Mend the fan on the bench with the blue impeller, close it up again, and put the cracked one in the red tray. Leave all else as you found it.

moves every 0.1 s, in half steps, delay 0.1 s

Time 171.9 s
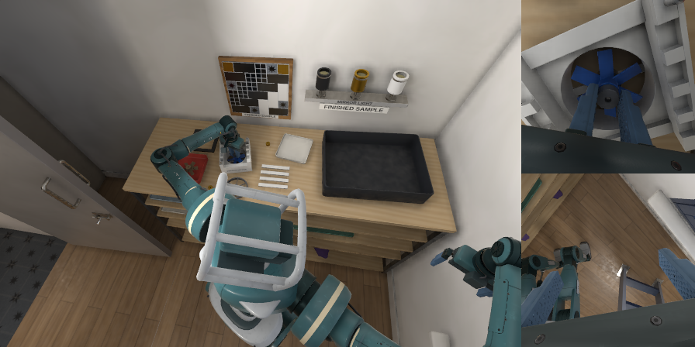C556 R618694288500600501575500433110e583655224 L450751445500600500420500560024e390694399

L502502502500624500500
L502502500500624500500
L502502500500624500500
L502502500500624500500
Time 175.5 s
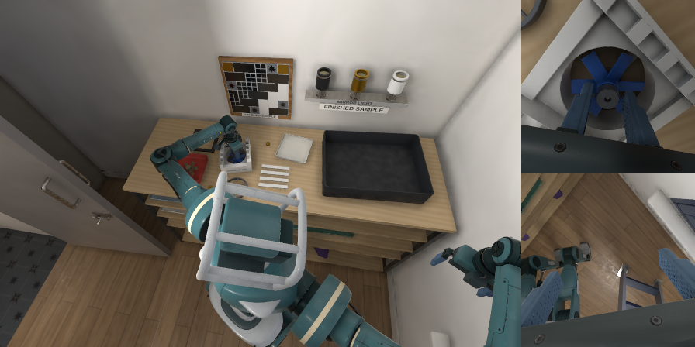C556 R619694288500600501575500433110e583654223 L450751446500600500436500576034e390694399

L500500500500376498500
L500500500500376500500
L500500500500376500500
L500500500500376500500
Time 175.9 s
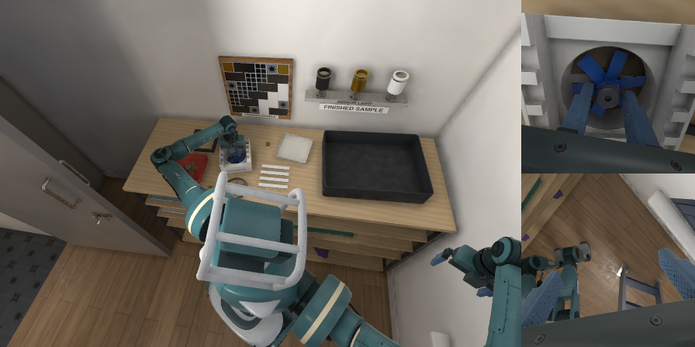C556 R619694288500600501575500433110e583654223 L450751446500600500400500499034e390694399

L500500500500376500500
L500500500500376500500
L500500500500376500500
L500500500502376500500
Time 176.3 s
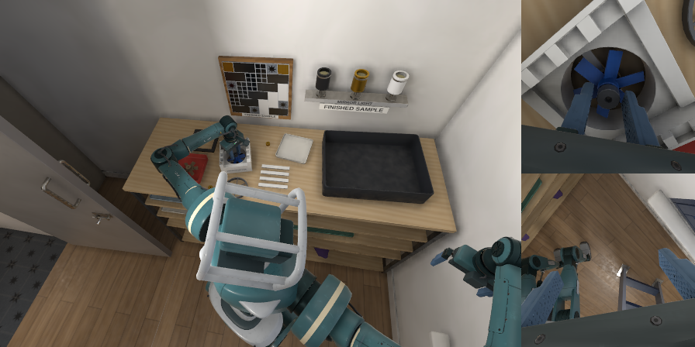C556 R619694288500600501575500433110e583654223 L450751446500600500438500422034e390694399

L500500500502376500500
L500500500500376500500
L500500500500402500466
L500500500500448500500
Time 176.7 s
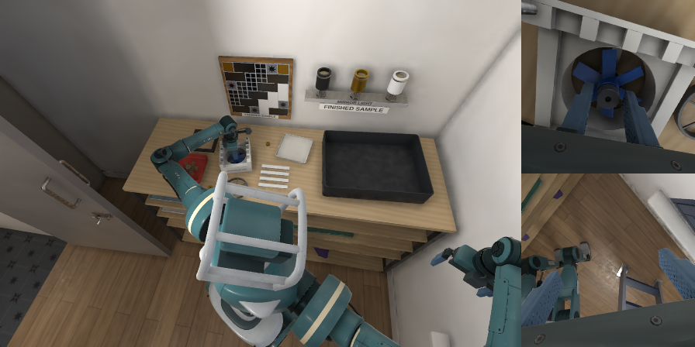C556 R619694288500600501575500433110e583654223 L450751446500600500520500402032e390694399

hold
hold
L500500500500528500500
L500502500500574500500
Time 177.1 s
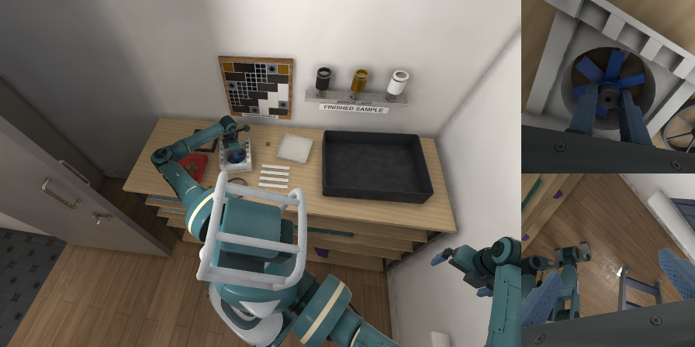C556 R619694288500600501575500433110e583655223 L450751446500600500531500405024e390694399

L500502500500610500500
L500502500498622500500
L500502500498624500500
L500502500500624500500
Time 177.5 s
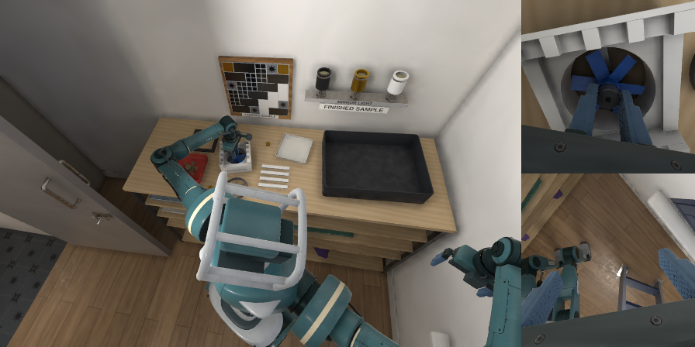C556 R619694288500600501575500433110e583654223 L450751446500600500457500410024e390694399

L500502500500624500500
L500502500500624502500
L500502500500626502500
L500502500500626502500
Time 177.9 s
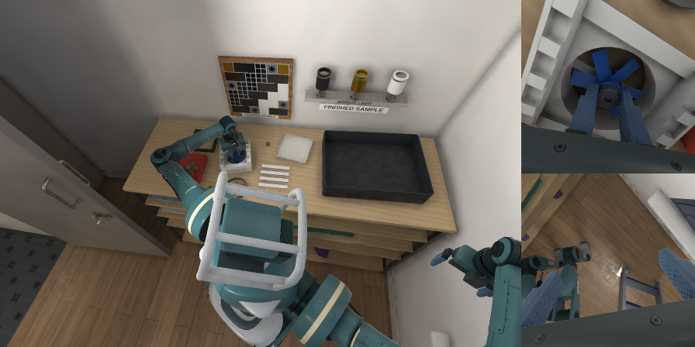C556 R619694288500600501575500433110e583655223 L450751445500600500403501476024e390694399

L500502500500624502500
L500502500500624502500
L500502500500624502500
L500502500500624502500
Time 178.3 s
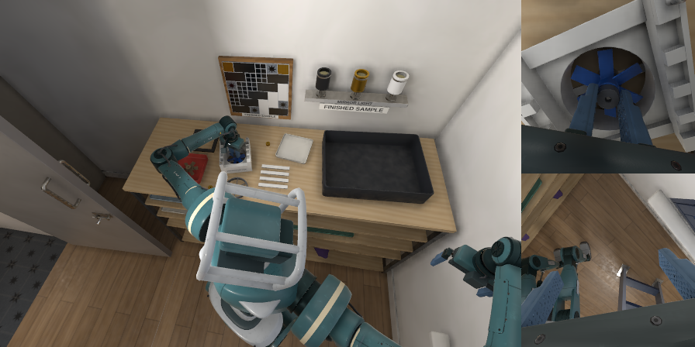C556 R619694288500600501575500433110e583655223 L450751445501600500420500560024e390694399

L500502500500624502500
L502502500500624500500
L502502500500624500500
L502502500500626500500
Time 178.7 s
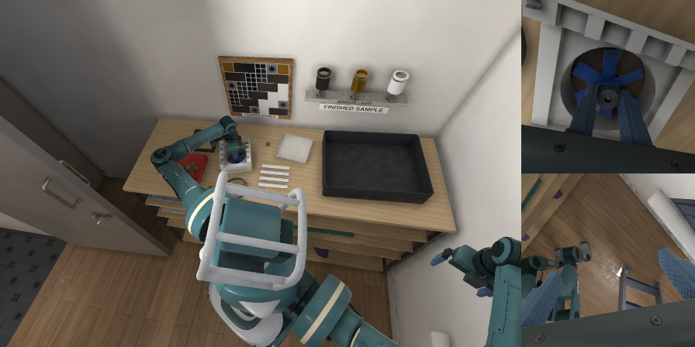C556 R619694288500600501575500433110e583654223 L450751446500600500496500600024e390694399

L500502500500626500500
L500502500500624502500
L500502500500624502500
L500502500500624502500
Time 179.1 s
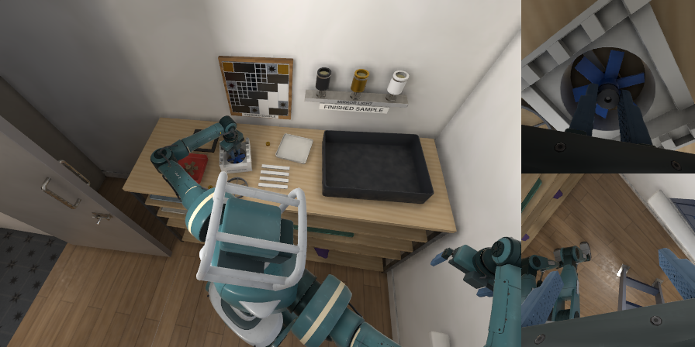C556 R619694288500600501575500433110e583655223 L450751446500600500575499566024e390694399

L500502498498624502500
L500502498498624502500
L500502498500624502500
L500502498500624502500e499494504
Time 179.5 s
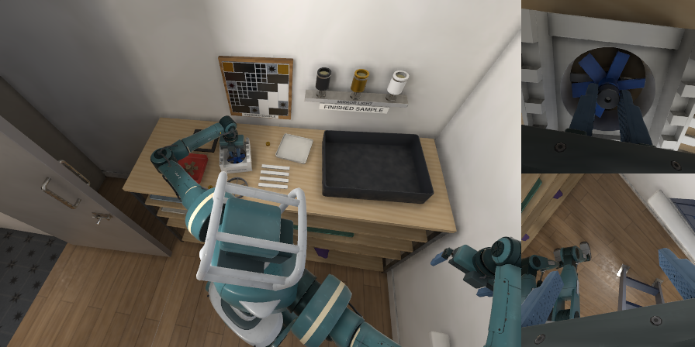C556 R619694288500600501575500433110e583655223 L450751446501600500599499484024e390694399

L500502500500598502500
L500502500500552502500
hold
hold
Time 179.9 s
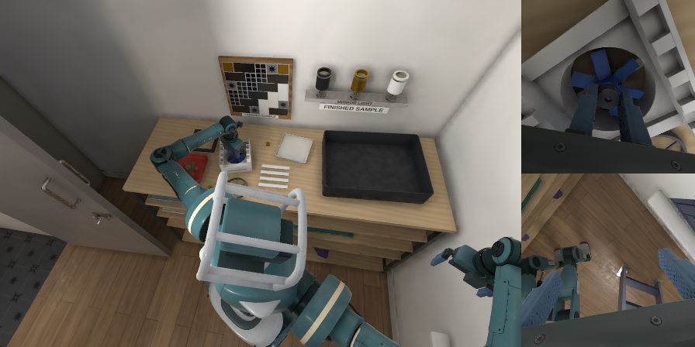C556 R619694288500600501575500433110e583654223 L450752446501600500575500434024e390693399

hold
L500502500500498500510
hold
L500500500
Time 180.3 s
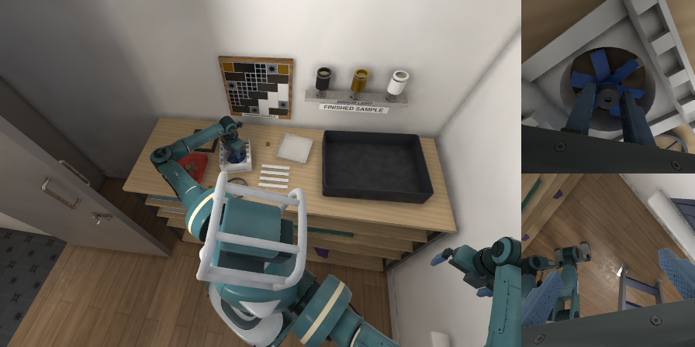C556 R619694288500600501575500433110e583654223 L450752446501600500575499434033e390693399

hold
L500498500500474500500
L500498500500428500500
L500498500500390500500
